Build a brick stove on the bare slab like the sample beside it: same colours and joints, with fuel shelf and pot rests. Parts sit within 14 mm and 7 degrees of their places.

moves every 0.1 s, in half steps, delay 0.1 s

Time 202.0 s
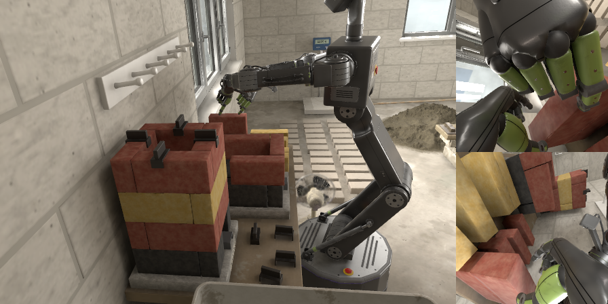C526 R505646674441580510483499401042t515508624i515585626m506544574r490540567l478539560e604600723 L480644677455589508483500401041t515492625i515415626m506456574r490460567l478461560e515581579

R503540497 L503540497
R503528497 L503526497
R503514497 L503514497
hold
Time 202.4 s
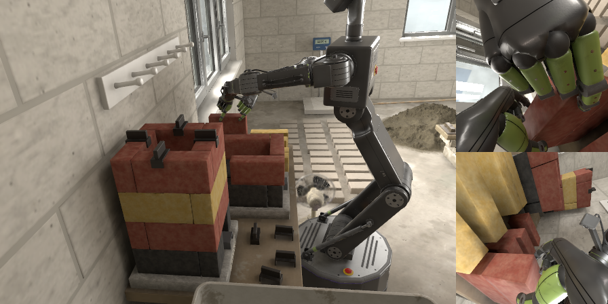C526 R505654674441580509483499401042t515508624i515585626m506544574r490540567l478539560e604605721 L480652677455589508483500401041t515492625i515415626m506456574r490460567l478461560e515585580

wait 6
Rt500505500i500496500 Lt500496500i500504500
hold
Ri500496500 Lt500496500i500504500
Rt500504500i500495500 Lt500496500i500505500
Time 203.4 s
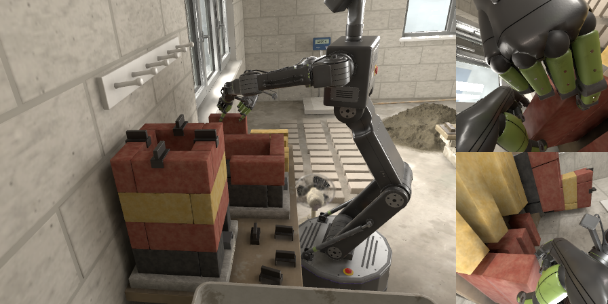C526 R505654674441580509483499401037t515511624i515583626m506544574r490540567l478539560e604605721 L480652677455589508483500401037t515489625i515417626m506456574r490460567l478461560e516585581

Ri500495500
Rt500499500i500499500 Lt500497500i500499500
Rt501510499i501489499m500500499r500500498l500500499 Lt500496500i500505500r500500499
Rt502522496i503478496m500500497r500500497l501500497 Lt501485498i502517498m500500498r500500497l501500498
Rt502531494i503470493 Lt502474495i503528494m500500497l501500497
Rm500500497r500500497l501501497 Lt502471493i503531492m500500497r500500497
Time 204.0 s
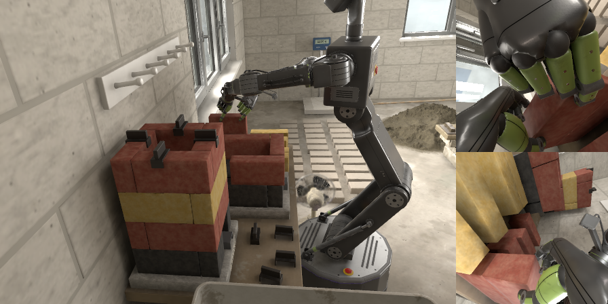C526 R505654674441580509483499401032t515514624i515578625m506544572r490540564l479539558e604605721 L480652677455589508483500401032t515485625i515420626m506456573r490460565l479461559e516585581

R504494498t502532493i503469492m500500497r500500497l501501497 L503494497t502469492i503532491m500500497r500500497l501500497
R503486500m500500497r500500497 L503486497i504531492m500500497r500500497
R501476499t503531492m500500497r500500497l500500498 L501476499m500500497r500500497l501500498
R503462497m500500497r500500497l500500498 L501462499m500500497r500500497l500500498
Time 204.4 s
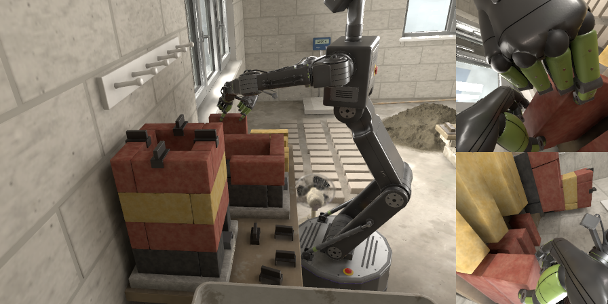C526 R506654674441580509484500401031t515515625i515578625m507544568r490540561l479540555e605605722 L480652676456589507483499401031t516484624i515421625m506456569r490460561l479461556e515585580

R504452496 L504450498
R506450497m500500497r500501497l500501498 L507442498t499470492m500500497r500499497l500500498
R506456497 L507452498
L507464498m500500497l500499498
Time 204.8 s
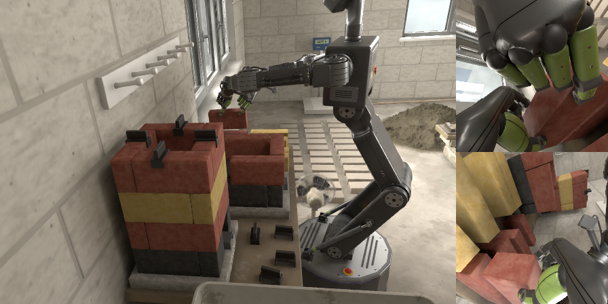C526 R506645674441580509484499401031t515515624i515579625m507544565r490540558l479540553e605602723 L480645676455589508483500401031t517484625i517421626m506456565r490460558l479461553e515581579

Rm500501498r499501499l500501499
Lm500499498r499499499
hold
R504484498r500502499 L507480498l500499499
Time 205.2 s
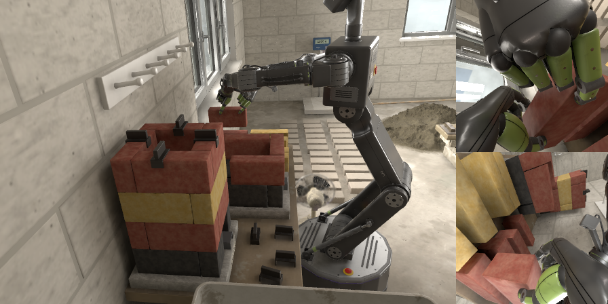C526 R505644674441580509483499401032t515515624i515579625m507545563r490541557l478542551e604601723 L480643676455589507483500401031t517484625i517421626m506455563r490459557l479460552e514580578

R508468500 L508464500500498500500r500499499
R513448507501496499500 L511442502500494497500
R516432515500488497500e496468510 L516424504500488492500e502462510
R519416523500480497500e496462510 L516410504500482489500e506452514
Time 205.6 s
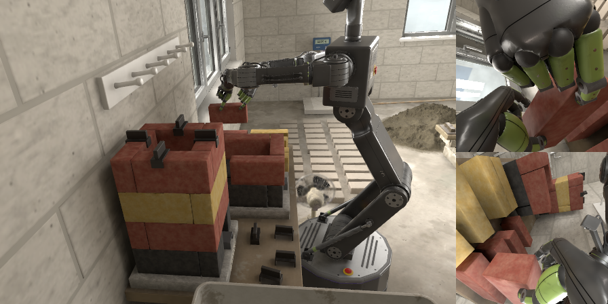C526 R507637675441581508486500401032t516515624i515579625m507545563r490543556l478542551e605598725 L481636677457590506486500401031t517484625i517421626m506455562r490458556l478459551e514577578

R522408526501476496500e493462507 L517402505499478486500e506450517
R521406528500478494500e490462505 L519400506499476486500e508450518
R519414523500480494500e486464501 L517406505501478487500e508458521
R518430516501484496500e487470499 L514422502501484490500e508466518
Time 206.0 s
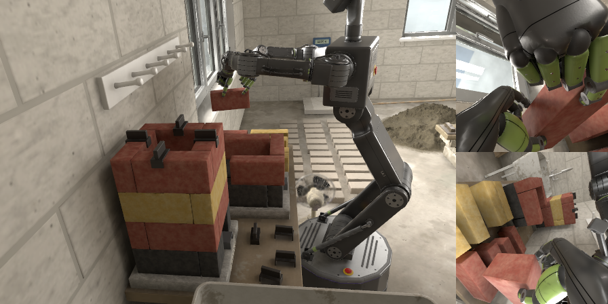C526 R510619681444583498503499400032t515515624i515579625m507545563r490543556l478542551e605590727 L484617679466594499503500400031t517484625i517421626m506455562r490458556l478459551e515566581

R512450508e490478499 L511442500500492494500e508476512
R509468503500498500500e493486499 L507460498e506486508
R506484500500500500500e496494499 Le503494508
hold
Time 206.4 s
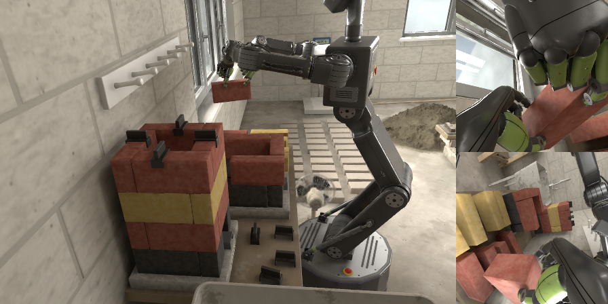C526 R512610683445583495508499400032t515515624i515579625m507545563r490543556l478542551e604585727 L486608679470595497508499400031t517484625i517421626m506455562r490458556l478459551e517560582

R504496496
hold
B500500503
B500502510
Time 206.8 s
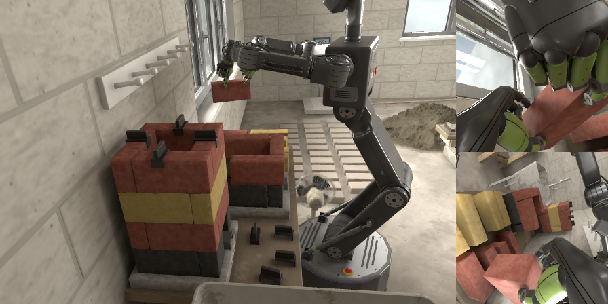C526 R512610683445584495508500400032t515515624i515579625m507545563r490543556l478542551e604585727 L486609679470595497508499400031t517484625i517421626m506455562r490458556l478459551e517560582

B500504520
B500505531
B500507541
B499509550
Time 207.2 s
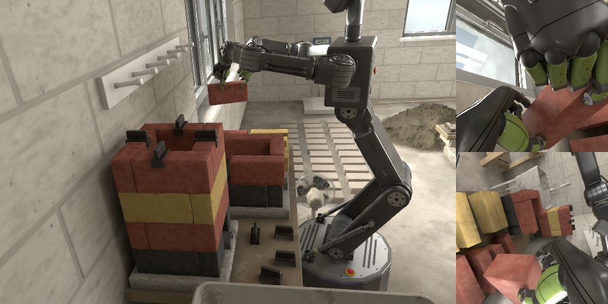C526 R506610674446583491515499401032t515515624i515578625m507545563r490543556l478542551e596585725 L480608668470595495515499401031t517484625i517421626m506455562r490458556l478459551e518560575

B499511558
B499511565
B500512570
B499513575
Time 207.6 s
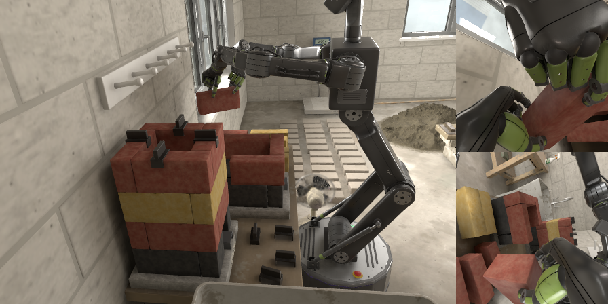C526 R494610646448584481533500406032t515515624i515578625m507545563r490543556l478542551e575585714 L470609635472595489533499406031t517484625i517421626m506455562r490458556l478459551e523560552

Rt501531492 B499513577
B499513578
B499514578
B499514576
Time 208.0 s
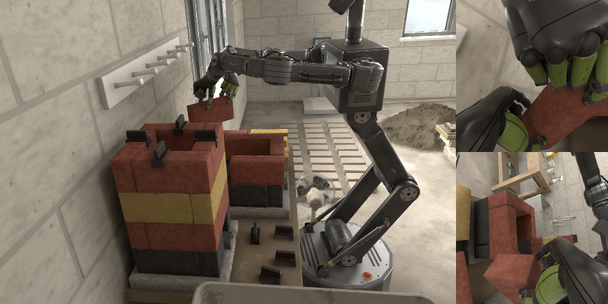C526 R486610608454584470554500416032t515515624i514579625m507545563r490543556l478542551e549585693 L465609592475595483554499416031t517484625i517421626m506455562r490458556l478459551e536560524

B499513573
B499511568
B499510561
B500509554
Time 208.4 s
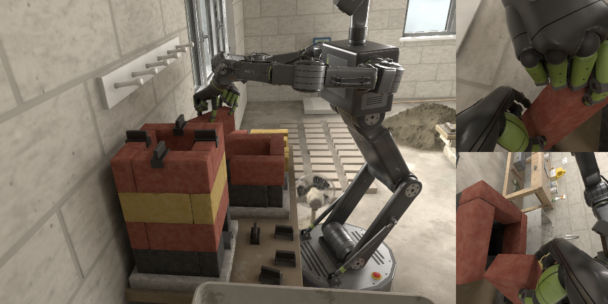C526 R487610572462584461571500430032t515515624i514579625m507545563r490543556l478542551e529585669 L470609552479595478571500430031t517484625i517421626m506455562r490458556l478459551e555560501

B500508545
B500507537
B500505527
B500503516
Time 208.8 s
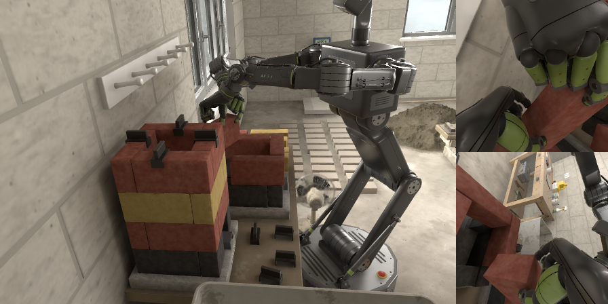C526 R491610551467584456580500440032t515515624i514579625m507545563r490543556l478542551e520585651 L477609529482595476580499440031t517485625i517421626m506455562r490458556l478459551e569560488

hold
hold
hold
hold
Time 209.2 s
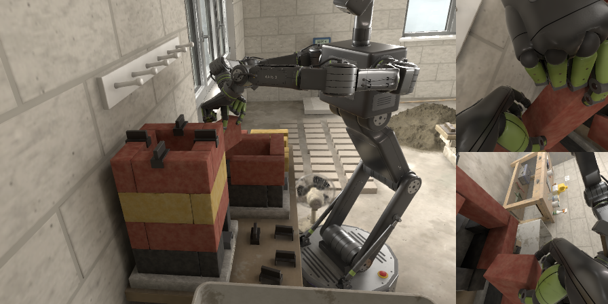C526 R492610548468584455581500441032t515515624i514579625m507545563r490543556l478542551e518585647 L478608526483595475581499441031t517484625i517421626m506455562r490458556l478459551e572560486

L506488500501498501500
hold
L507488498500500500500
hold
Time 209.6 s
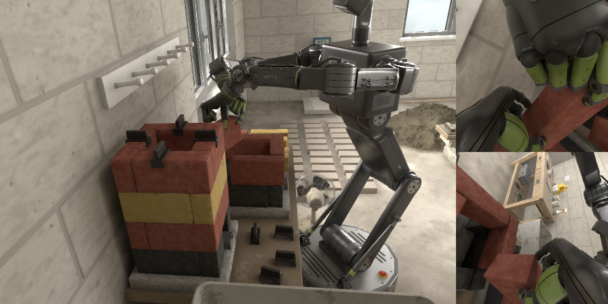C526 R492610548468584455581500441032t515515624i514579625m507545563r490543556l478542551e518585647 L478608526482595475581500442031t517484625i517421626m506455562r490458556l478459551e572560486

hold
L506490503
R503494508500496500500 L507490507501496499500
R501494517501490499500 L508490512506490497500
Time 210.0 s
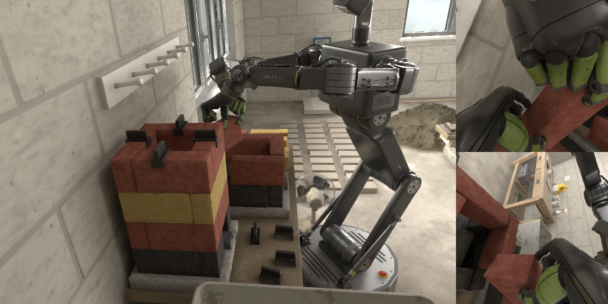C526 R492610549468584455581499442032t515515624i514579625m507545563r490543556l478542551e518585647 L478609526483595475581499442031t517485625i517421626m506455562r490458556l478459551e572560486

R497496524503486500500 L509490517510484495500
R494496527504482498500 L511490518511482494500
R491498530504478498500 L511492518512478492500
R491498530504474498500 L511494518514476494500
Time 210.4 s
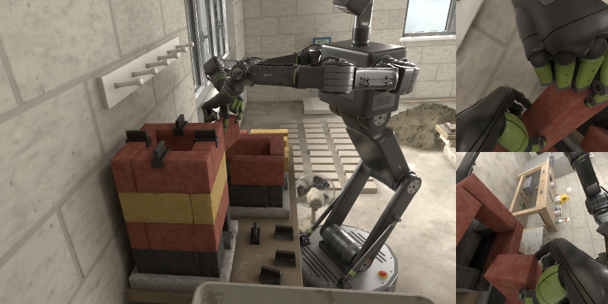C526 R490611554475585454588499452032t515515624i515579625m507545563r490543556l478542551e518585647 L479609530490597480588500452031t517484625i516421626m506455562r490458556l478459551e571559488

R490502529507474498500 L512496517514476494500
R490504526507476498500 L512496517514474494500
R491506524506476500500 L513498515515474495500
R491508524506476500500 L513502515517476497500
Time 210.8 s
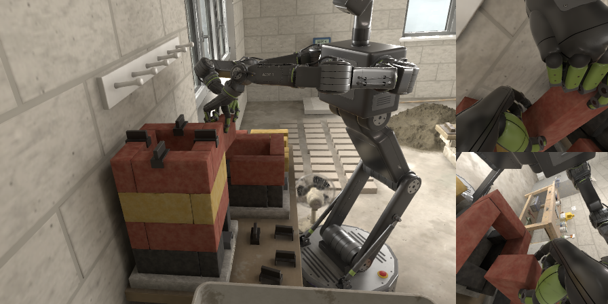C526 R487612560486587453595499470032t515515624i514579625m507545563r490543556l478542551e517584642 L481611534497599489595499470031t516484625i516421626m506455562r490458556l478459551e570559490

R491518524506478500500 L513512518514480497500e495508506
R494532524506482500500 L512524519513482498500e492510509
R498556523504490501500 L509550519e489528509
R502576515 L508572515503498500500e489540509
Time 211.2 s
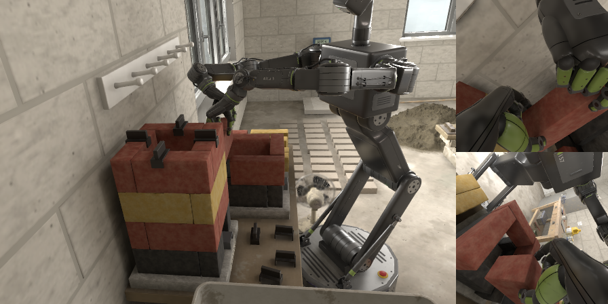C526 R485619565494589454599499485032t515515624i514579625m507545563r490543556l478542551e517584637 L482617538500600499599500485031t516484625i516421626m506455562r490458556l478459551e569561490

R503580508e506534497 L506574508e486546509
R506570503e504528490 L506562503e492540509
R506548500e504520487 L507542498e495528509
R507532498e502514486 L508526500e497522509
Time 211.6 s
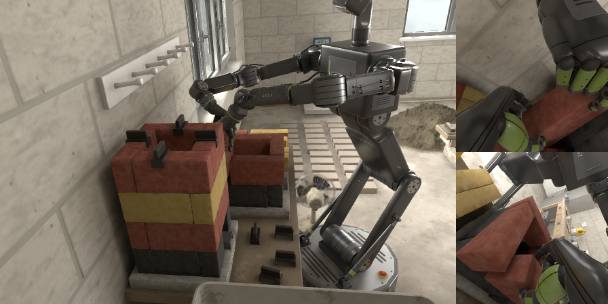C526 R485637567494589455599499485032t515515624i515579625m507545563r490543556l478542551e518591638 L482635540501600500599499485031t516484625i516421626m506455562r490458556l478459551e567569491

R506510500e499508486 L506506500e497512509
Re498502487 Le497504509
hold
hold
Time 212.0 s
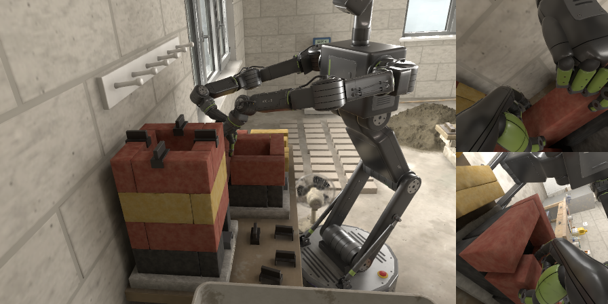C526 R485640567494589455599499485032t515515624i515579625m507545563r490543556l478542551e519594638 L482639540500600500599500485031t515484624i516421626m506455562r490458556l478459551e567572492

R506494500
R507496501500500500500t500530492 L509490503500500500500
R509500505 L512492505
R510502507497500500500 L513494507
R512502508 L513496507499500499500
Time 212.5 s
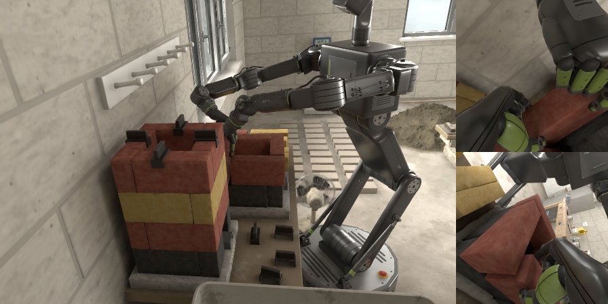C526 R485641568494589455599499485032t514515624i515579625m507545563r490543556l478542551e519594639 L483639540500600499599499486031t515484624i516421626m506455562r490458556l478459551e567572492

R510500507 L512494508
R509500505 L510494507
R509502503 L509496503
R506504500 L507498501
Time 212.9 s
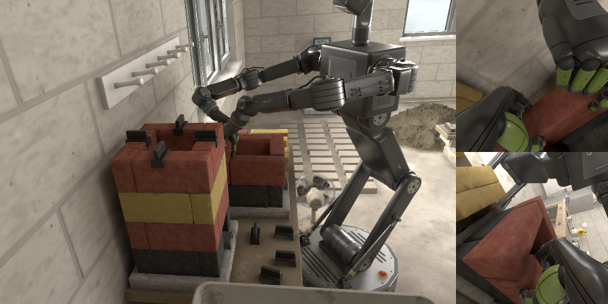C526 R487643569494588454599499485032t514515624i515579625m507545563r490543556l478542551e520596641 L484641542501600498599499486031t515484624i515421626m506455562r490458556l478459551e567572492

R504504498 L506500500
R504506498 L506502500
R506492500 L506488500
hold
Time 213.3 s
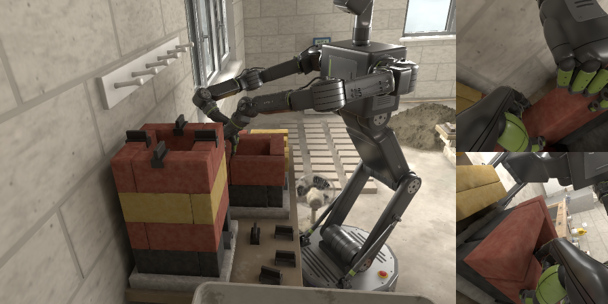C526 R487644569494588453599499485032t514515624i514578625m507545563r490543556l478542551e520597641 L484642542500600499599499486031t515484624i515420626m506455562r490458556l478459551e567573492

hold
hold
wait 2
R503498497t501520496i503479496 L504498498t501480496i502522496
Rt500505500i501495500 Lt500495500i500505500
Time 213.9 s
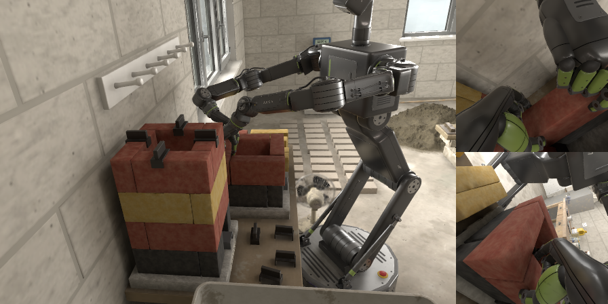C526 R487644569494588454599499485032t514515624i514579625m507545563r490543556l478542551e520597641 L484641542501600499599499486031t515484624i515421626m506455562r490458556l478459551e567573492

Rt500498500i500501500 L507496498t500501500i500498500
R503498500500500500500t499497500i499504500 Lt500503500i500496500
R503498500t499493500i499506500m500500501r500499501l500500501 Lt500508500i500494500m500500501r500500501l500500501
Rt500491500i500510500m500499505r500498504 L504500498499500499500t500511500i500491500m500501505r500500503l500500503
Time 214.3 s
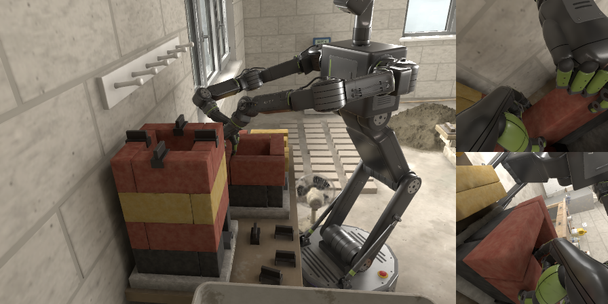C526 R487644569494588453599499485035t515513624i515580626m507545563r490543556l478542551e520597641 L485641542501600499599499486034t515486625i515418626m506455562r490458556l478459551e567573492

Rt501494500i501505500m500499506r500499503l501498505 Lt500507500i500495500m500502507r500501504l500501503
Rt501499500i501501500m500500506r500499507l500499503 Lt500502500i500500499m500502508r500502507l501502506
Rm500500506r500499505 Lm500500506l500501503
Rm500500505r500500504l501498503 Lt500498500i500502500m500500505r500500504l500500503
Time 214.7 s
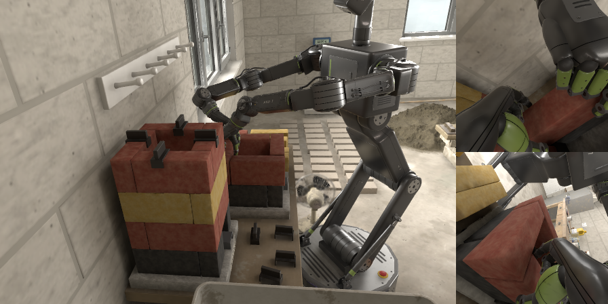C526 R487644569494588453599499485046t515505624i515588626m507544568r490541560l478540555e520597640 L485641542501600498599498486046t515495625i515411626m506457569r490459561l478460555e566573492

R504492498m500499504r500500502l501498503 L504494498r500500502l500500502
R504476498r500500502l501499504 L504478498r500500502l501501503
R506460500l500500502 L503462500500502503500
R512448505500506503500 L504452504497508503500
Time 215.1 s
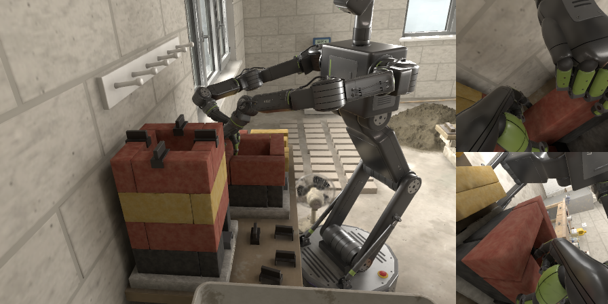C526 R487642569494588453599499485044t515506624i515587626m507543574r490541565l479539558e520596641 L485640542501600498599498486043t515493625i515413626m506457574r490460565l478461559e567572492

R519448509500514503500 L505452510496514502500
R523460510501522501500 L503462514494522503500
R526474508501526499500 L498474514493528504500
R526480505500528500500e512498546 L498482511492528503500
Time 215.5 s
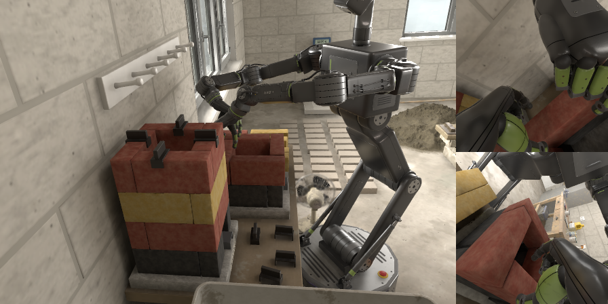C526 R490632570488588455597500476044t515506624i515587626m507543574r490541566l479539559e520594649 L485631544499600495597500475043t515493625i515413626m506457574r490460566l479461560e567568492

R526482505500526500500e511494543 L500484511493524502500
R521484506500518500500e508496529 L503486511496518502500
R516488507500510500500e505496518 L506488508499512501500
hold
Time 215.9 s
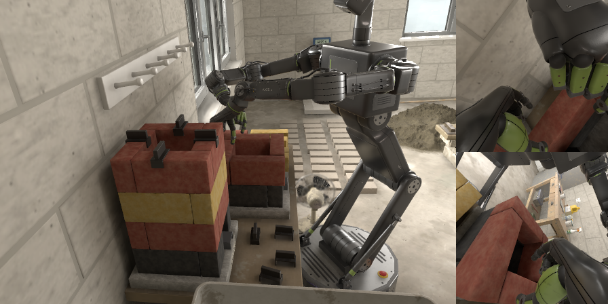C526 R494629572480588458591500458044t515506624i515587626m507543574r490541566l479539559e523593659 L484627546496599491591500458043t515493625i515413626m506457574r490460566l479461560e567568493

R504496498 L503496500
hold
hold
B500500499
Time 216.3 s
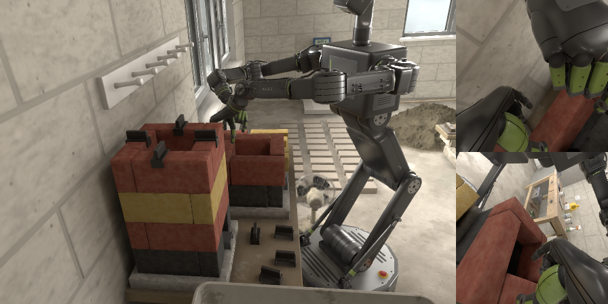C526 R495628572480588458590500457044t515506624i515587626m507543574r490541566l479539559e523592660 L484627547496599491590500456043t515493625i515413626m506457574r490460566l479461560e567568493

B498499492
B494497480
B491494467
B488493456
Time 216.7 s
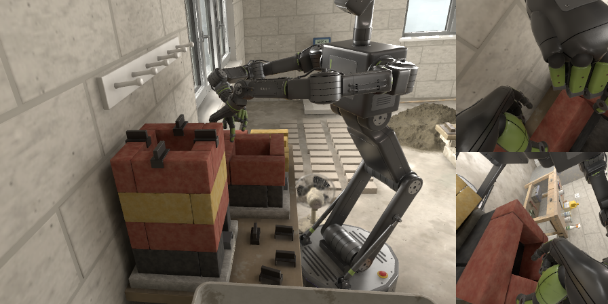C526 R495628576479589459589500454044t515506624i515587626m507543574r490541566l479539559e526592664 L484627551496600491589500454043t515493625i515413626m506457574r490460566l479461560e565568495

B485491447
B483490438
B481490431
B480489427
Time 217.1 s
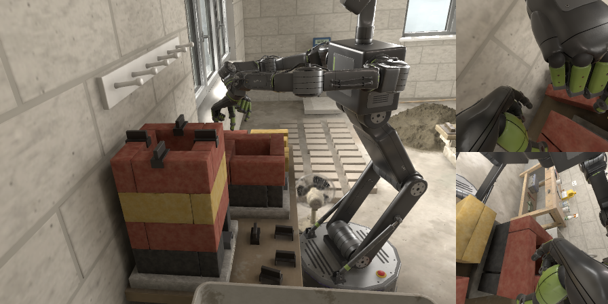C526 R501628608471588463579500439044t515506624i515587626m507543574r490541566l479539559e545592684 L486627585494599492578500438043t515493625i515413626m506457574r490460566l479461560e556567512

B479489425
B479489425
B480489427
B481489431
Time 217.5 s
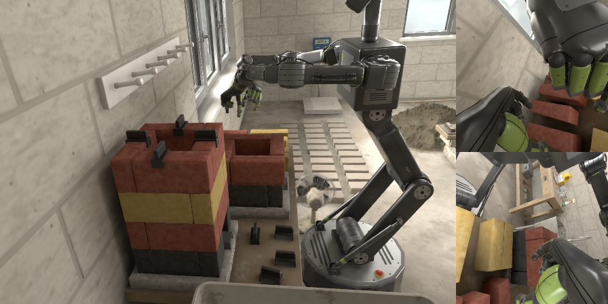C526 R517628643464588471563500422044t515506624i515587626m507543574r490541566l479539559e576592707 L497627624492599493562500422043t515493625i515413626m506457574r490460566l479461560e548568537

L501498496 B482490436
B485492444
B488493454
B490494465
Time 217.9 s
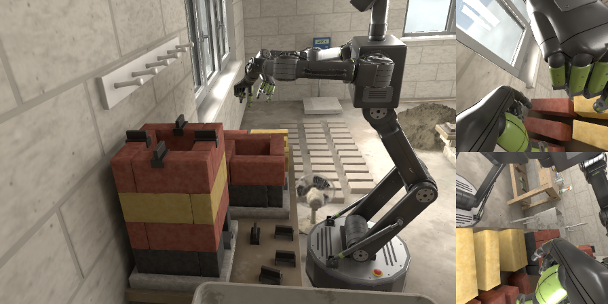C526 R535628669459588478547500412044t515506624i515587626m507543574r490541566l479539559e607592721 L512627654491599495547500412043t515493625i515413626m506457574r490460566l479461560e546568559

B493496477
B497498489
hold
hold
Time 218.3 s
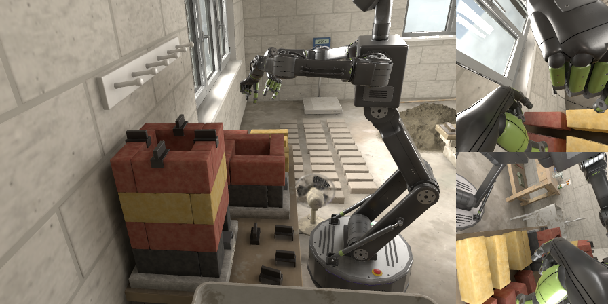C526 R542628676457588481542500409044t515506624i515587626m507543574r490541566l479539559e620592725 L518627663491599495541500409043t515493625i515413626m506457574r490460566l479461560e547568568

hold
hold
hold
R510512495500504500500t500501500i500499500 L508512500499504501500
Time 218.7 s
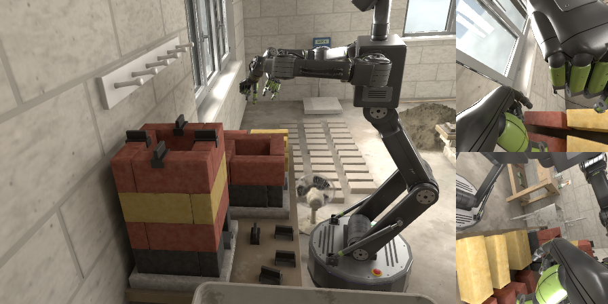C526 R542628676458588481542500409044t515506624i515587626m507543574r490541566l479539559e620592725 L517627663491599496541500409043t515493625i515413626m506457574r490460566l479461560e547568568

R514528494500510500500t500506500i500495500m500500499r500500499 L511528502500510503500t500496500i500505500m500500499r500500499l500499499
R518540492500518500500t500503500i500498500m500501500r500499500 L513540507499518504500t500499500i500501500m500499500r500500501l500499500
R522542488500526500500t500507500i500493500m500500499r500500499l500501499 L513542509499524507500t500496500i500504500r500500499
R525546485500530500500t500498500i500502500m500500501r500500501l500500501 L516546512497528509500t500501500i500498500r500500501l500500501
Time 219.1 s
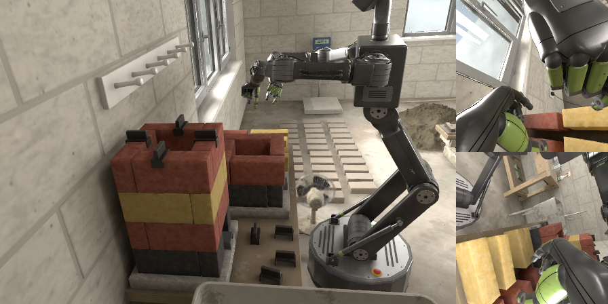C526 R545635675456589485533500405039t515510624i515584626m507544574r490540565l479539559e624595727 L519634664488599495532500405040t515491625i515416626m506457574r490460566l478461559e547571569

R525546485500530500500 L519548512499530510500
R523548484500530500500 L519550512500530508500
R522550482499530499500 L519550512500530508500
R521550484500532497500e524508506 L519548512500530508500e508534518
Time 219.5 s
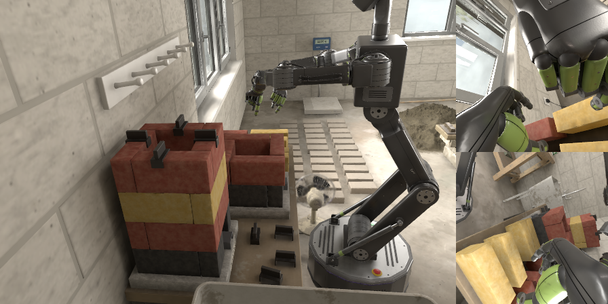C526 R550646672454589496510500401041t515509624i515585626m507543574r490540566l478539560e633598729 L523645668481598498510500400041t515492625i515414626m506456574r490460566l478461560e547579572

R521552484501530499500e521506503 L520550513500530508500e508534518
R519556485500524500500 L520556511500526508500
R519560488500520500500 L521558506502520507500
R515550492500512500500 L517550502
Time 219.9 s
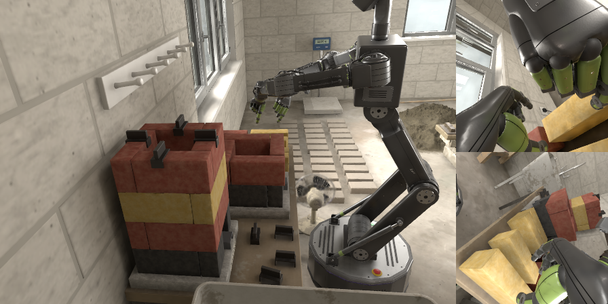C526 R554659670455589505489500401041t515508624i515586626m507543574r490540566l478539560e638601730 L527657671475597503489500401042t515492625i515414626m506456574r490460566l478461560e549587575

R508536497 L508536500
R503520497 L504518498500500500500
hold
L503498497
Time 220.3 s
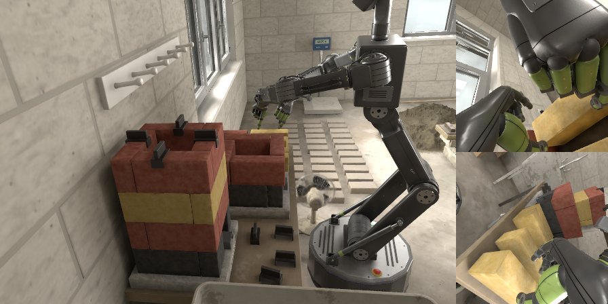C526 R555666669455589506486500401041t515508624i515586626m507543574r490540566l478539560e639604729 L528664672474597504486500401042t515492625i515414626m506456574r490460566l478461560e551593577

hold
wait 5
R500510497 L501510499t500502500i500498500
R500526497 L499526499
R503540497 L500540500
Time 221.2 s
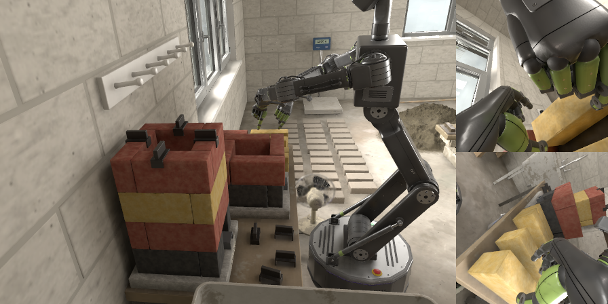C526 R555667669455589506486500401041t515508624i515586626m507543574r490540566l478539560e639605729 L528665672474597504486500401042t515492625i515414626m506456574r490460566l478461560e551594577

R501544499499500501500 L500544497
R501540499 L501540499
R501528496 L501528499
R501514496 L503514497
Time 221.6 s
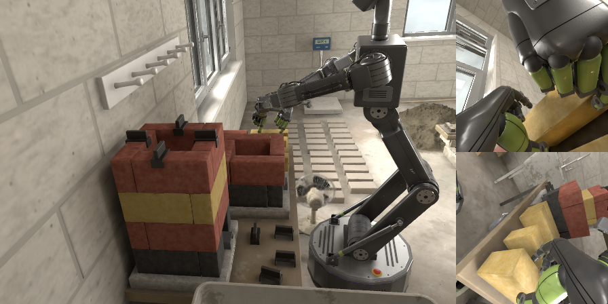C526 R555676669455589506486499401041t515508624i515586626m507543574r490540566l478539560e639609727 L528675672475597504486500401044t515494625i515412626m506456574r490460566l478461560e554600579

R501502499
hold
hold
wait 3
L501496496
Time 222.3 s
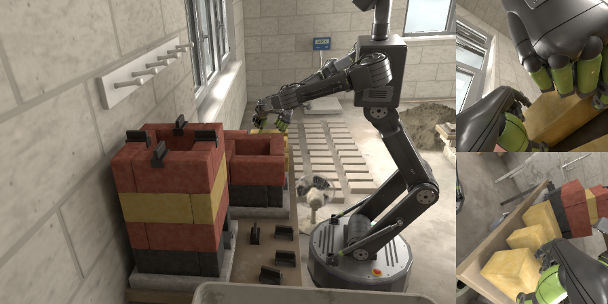C526 R555678669455589506486499401041t515508624i515586626m507543574r490540566l478539560e639610726 L528677672474597504486500401044t515494625i515412626m506456574r490460566l478461560e554602580

Le499494504
hold
hold
hold
